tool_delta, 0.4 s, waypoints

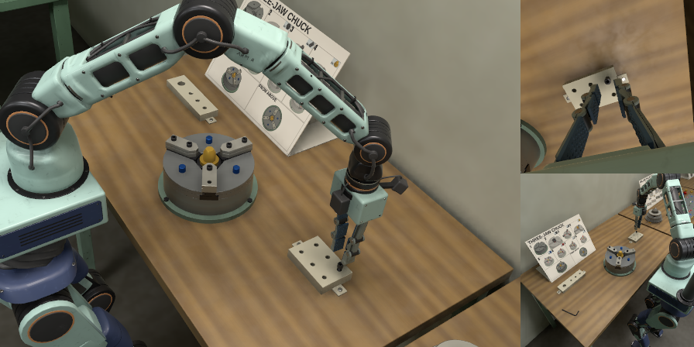R 248 959 877, -1 100 0, 48 1 -88, 27. Base. Camera 1049, 5 66 75, 100 -8 0

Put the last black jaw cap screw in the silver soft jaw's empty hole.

R501501518499501490500 B500500500
